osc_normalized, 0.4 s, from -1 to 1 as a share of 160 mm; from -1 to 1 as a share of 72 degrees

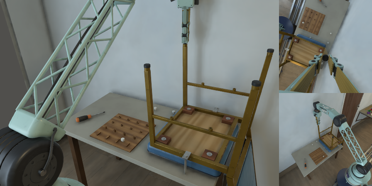R 698 -722 511, 0 0 -100, 84 -54 0, 25. Base. Camera -447 -189 803, 87 -20 -44, -25 -97 -6

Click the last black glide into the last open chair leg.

[-0.001, 0.002, -0.024, 0.000, 0.000, 0.000, 1.00, 0.000, 0.000, 0.000]
